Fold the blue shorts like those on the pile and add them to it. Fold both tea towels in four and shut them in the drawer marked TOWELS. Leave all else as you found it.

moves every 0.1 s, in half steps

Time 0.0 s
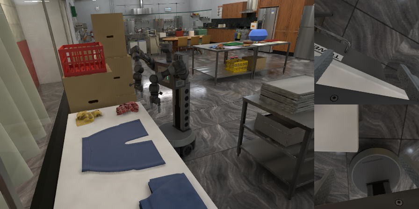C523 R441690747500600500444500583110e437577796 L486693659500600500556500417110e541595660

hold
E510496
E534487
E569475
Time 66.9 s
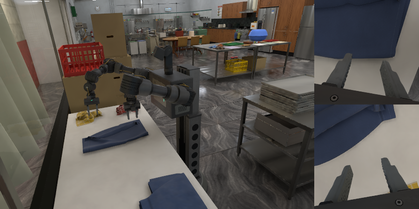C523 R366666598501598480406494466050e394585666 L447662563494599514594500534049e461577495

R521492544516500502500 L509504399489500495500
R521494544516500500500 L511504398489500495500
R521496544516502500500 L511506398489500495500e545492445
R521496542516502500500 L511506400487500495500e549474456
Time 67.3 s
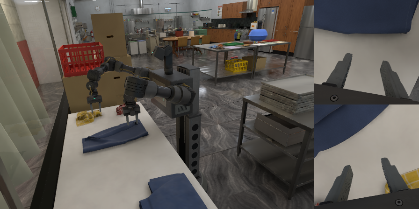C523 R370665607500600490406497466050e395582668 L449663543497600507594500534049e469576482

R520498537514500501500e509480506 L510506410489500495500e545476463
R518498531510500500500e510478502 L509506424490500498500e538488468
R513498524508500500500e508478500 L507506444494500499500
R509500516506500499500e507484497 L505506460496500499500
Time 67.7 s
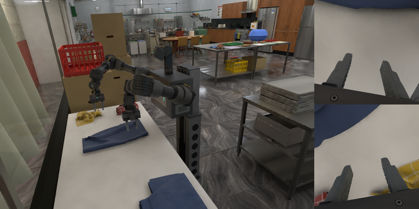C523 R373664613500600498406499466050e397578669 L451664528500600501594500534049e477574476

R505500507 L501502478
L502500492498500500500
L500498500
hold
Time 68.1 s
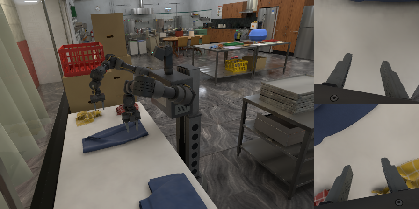C523 R374664614500600500406500466050e397577669 L451664525500600500594500533049e479574474

R500500500500500500511
R521508480500498500500
R552520452500492500521
R576530429500488500500
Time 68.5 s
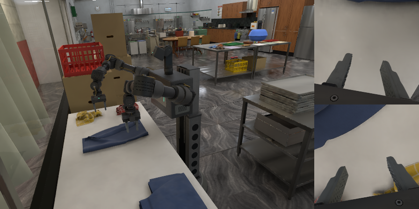C523 R378666611500600499407499465071e396578666 L451664525500600500594500534049e479574474

R583534423500486500511
R577534425500488500500e492510428
R571534430500488498510e494510427
R568536436500488498500e497514425
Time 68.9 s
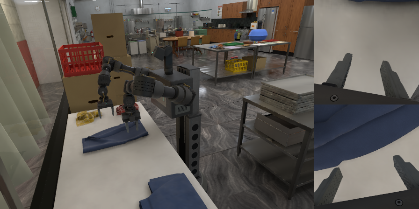C523 R393673596500600500410500457093e395580653 L451664525500600500594500534049e478574474

R563538439500486500511e498520428
R557538441500486500500e500522430
R552536444498486500506e500526436
R547538449498488500500e504524437
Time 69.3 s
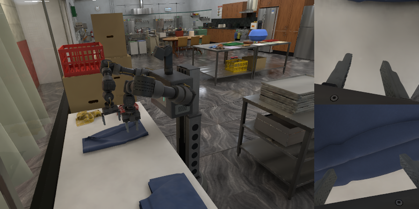C523 R404680584500600500414500448110e395584639 L451664525500600500594500534049e478574474

R542540452500490500500e504530439
R537542455e506530440
R533544454
R530546458
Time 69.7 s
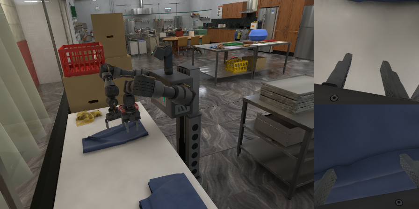C523 R412688575500600500417500445110e396590627 L451664525500600500594500534049e478574474

R526544465
R518538477
R509532490
R502526498
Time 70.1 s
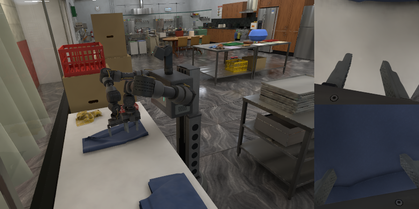C523 R416696570500600500417500445110e397597620 L451664525500600500594500534049e478574474

R500522500
R500516500
R500510500
R500506500
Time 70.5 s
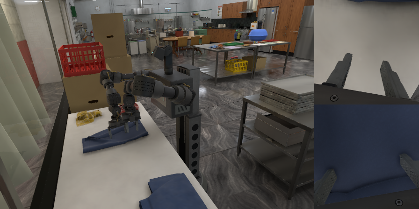C523 R416700570500600500417500445110e397599619 L451664525500600500594500534049e478574474

R500502500
hold
hold
R500500502
R491500514
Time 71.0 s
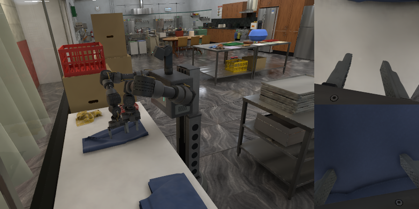C523 R416700570500600500417500445110e396600619 L451664525500600500594500534049e478574474

R481498529
R475498539
R475498539e489488539
R475500539
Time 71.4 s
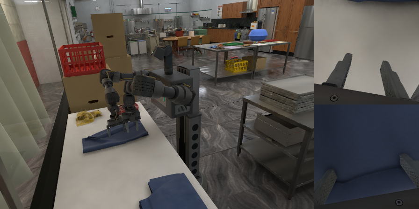C523 R411700576500600500417500445110e394599626 L451664525500600500594500534049e478574474

R475500537
R473498537
R475498537
R478500532
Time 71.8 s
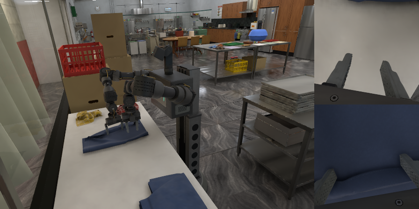C523 R407699584500600500417500445110e392598633 L451664525500600500594500534049e479574474

R484500523
R493500513
hold
R500500500
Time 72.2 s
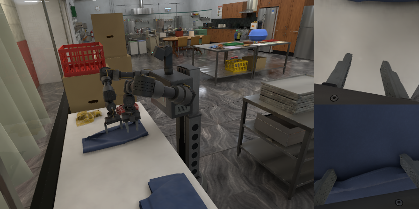C523 R405700587500600500417500445110e392598637 L451664525500600500594500534049e479574474

hold
hold
hold
hold
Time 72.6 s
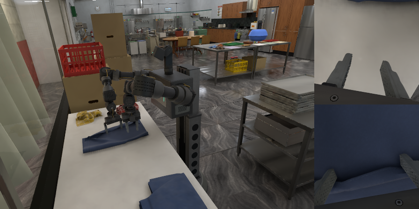C523 R404700587500600500417500445110e392598637 L451664525500600500594500534049e479574474

hold
hold
hold
hold
hold
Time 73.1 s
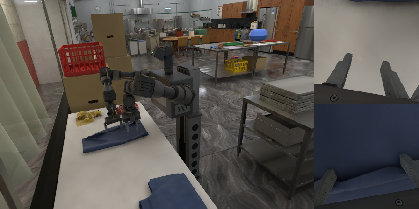C523 R404700587500600500417500445110e392598637 L451664525500600500594500534049e478574474

hold
R490500518
R477500536
R468500548
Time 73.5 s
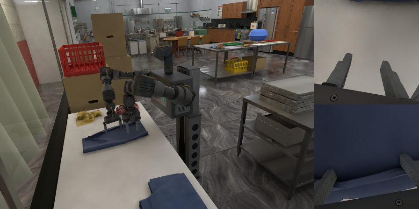C523 R402700591500600500417500445110e391598640 L451664525500600500594500534049e479574474

R469500546
R471500545
R472498541e498490543
R474498541
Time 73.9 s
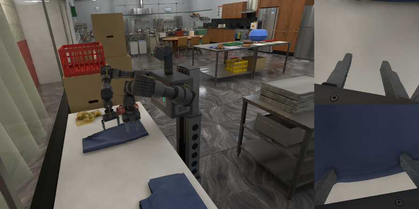C523 R396699599500600500417500445110e390597650 L451664525500600500594500534049e479574474

R475496539
R475486539
R475474535
R481464529
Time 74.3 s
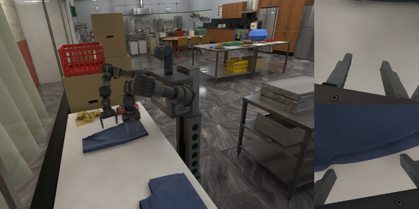C523 R391696607500600500417500445110e390595658 L451664525500600500594500534049e479574474

R487462520
R493472511
hold
hold
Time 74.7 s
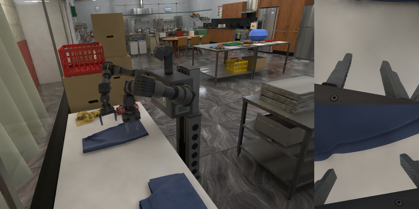C523 R390692609500600500417500445110e391592662 L451664525500600500594500534049e479574474

hold
R488492464503490503480
R477486429507482506460
R472482407508476508500e507480389
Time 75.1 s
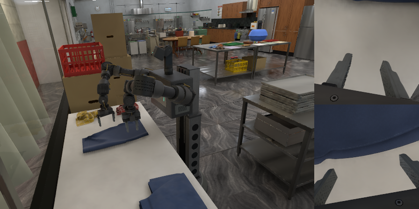C523 R387690600498600503421500438101e391591654 L451664525500600500594500533049e479574474

R475486410508476508460e512484392
R474490416508476508460e517486397
R475494420508478508460e521494400
R476496425508478510471e521504408
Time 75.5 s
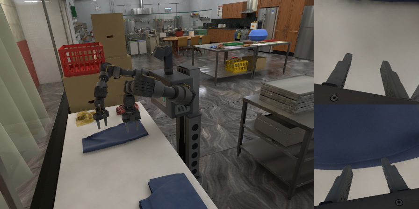C523 R382688584492599508432500427043e394588633 L451664525500600500594500534049e478574474

R478498425506478510475e524506415
R480504428506480510500
R479510432505480507490
R480514436505480507500
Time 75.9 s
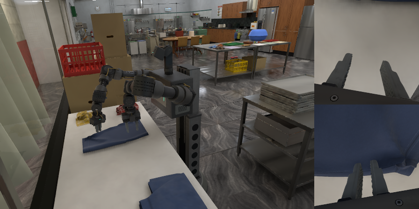C523 R378689570485598510443500418015e399590617 L451664525500600500594500534049e478574474

R479518438504480509493
R481526440504480509500e525540438
R482528443504482509494e523548444
R487526456503486507500e521538453
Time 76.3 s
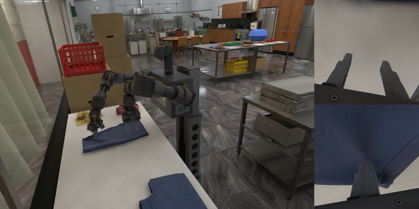C523 R374694559479597511454500411000e404597605 L451664525500600500594500534049e478574474

R491520469503488505500e518526467
R493510484e507518485
R497504495500498502500
hold
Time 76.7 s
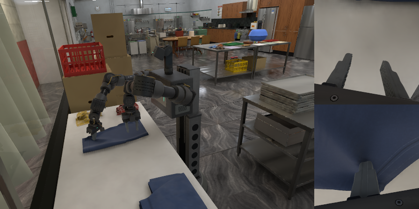C523 R373696556477597511457500410000e407602600 L451664525500600500594500534049e478574474

hold
hold
R491506502
R482512506
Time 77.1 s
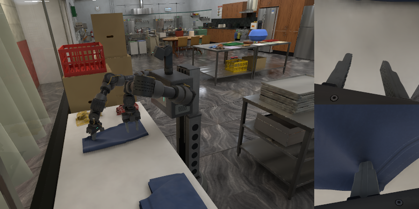C523 R372697556477597511457500410000e406602600 L451664525500600500594500534049e478574474

R475514511
R473508512502498502500
R470502514e492518508
R470500514503496505500
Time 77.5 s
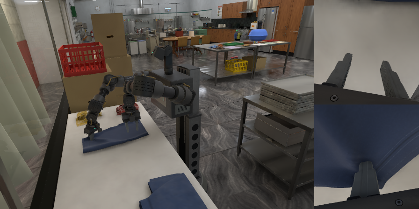C523 R367698558476596511458500409000e406604601 L451664525500600500594500534049e478574474

R466500515503496505500
R464500514503496507500
R464500514501496504500
R463500516501496504500
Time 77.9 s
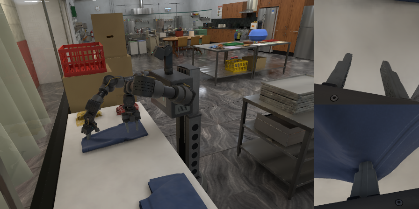C523 R360698561472595512461500408000e405606602 L451664525500600500594500534049e478574474

R460500513503496507500
R457498511503496507500
R457500511503496507500e498518500
R458498513503494507500e495516505
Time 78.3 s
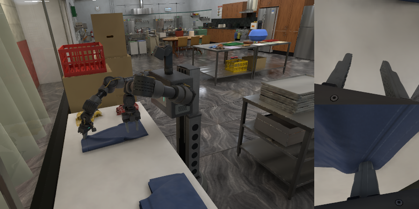C523 R352698563468594513463500407000e405608602 L451664525500600500594500534049e478574474

R464498521503496507500
R470492524503496505500
R477472530
R483452531500500502510
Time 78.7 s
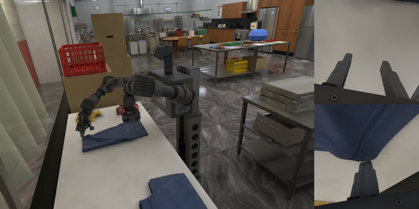C523 R346695568465593513465500406000e403608605 L451664525500600500594500534049e478574474

R491444529497508497507
R500452529493516494513
R512458529490524490500
R523464534489528487517
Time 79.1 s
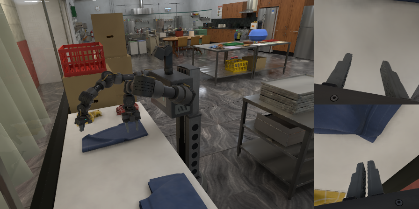C523 R347686574470595512455497411013e399600612 L451664525500600500594500534049e478574474

R534466539489532485500
R544468543489534485509
R553468547487534485500e481460574
R564472554487534485508e485450585
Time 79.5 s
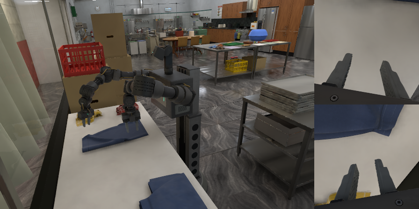C523 R356680582482598509436496423036e395594625 L451664525500600500594500534049e478574474

R574474560488534483500e489446592
R584478562488534483508e489460600
R593480567488534483500e492468607
R597486567489532485505e498472606
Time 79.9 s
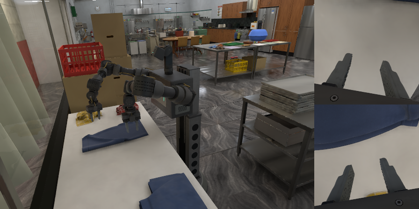C523 R372675594494600504420497440050e393586644 L451664525500600500594500534049e478574474

R587490559491526486500e501480593
R568494544492520488500
R540498523495512493500
hold
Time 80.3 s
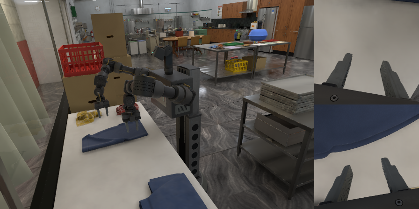C523 R383674602499600499413499450050e394583658 L451664525500600500594500534049e478574474

hold
hold
hold
R525510500500506500507 L471522528500500500508
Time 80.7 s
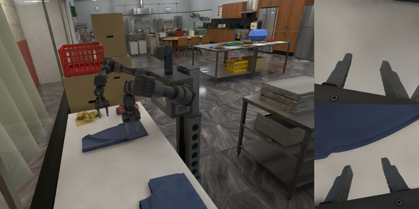C523 R384674602500600500413500451050e394583658 L451664525500600500594500534049e478574474

R548520497500510500514 L441544552500500500515
R559528495500514500500 L423560567
R552530496500514500514 L426558561500500500507
R552532496500514498500 L438558556
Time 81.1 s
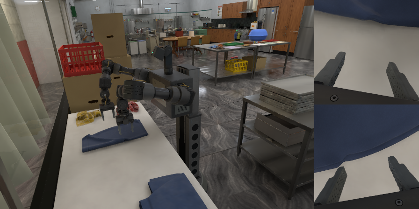C523 R394680601499600500409499459072e393586657 L437675537501600500594499533072e465582485

R550534495500514498504 L448556548500500502504
R544538496500512500500 L456556541
R536540496500510500500 L461556536
R533546497e495524478 L466558533
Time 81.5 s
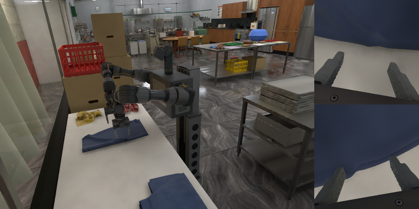C523 R402687600500600500406500466076e391591654 L428686545500600500594500533076e456591495

R530548497e495526478 L471556528
R523546497e493532484 L481550520
R515540497e494530488 L489542514
R508534500e496528491 L497536505
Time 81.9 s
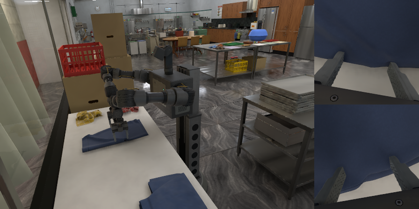C523 R406696600500600500406500466076e390597651 L425696549500600500594500533076e451599501

R502526500 L500528502
R500522500 L500522500
R500518500 L500518500
R500514500 L500514500
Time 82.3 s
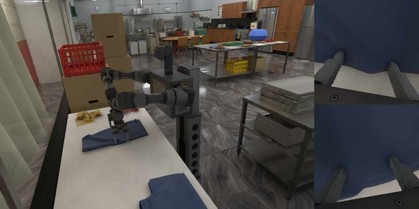C523 R407700600500600500406500466076e390601650 L425700549500600500594500533076e451602502

hold
R500504500
hold
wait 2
R500504500500500500490 L500504498500498498491
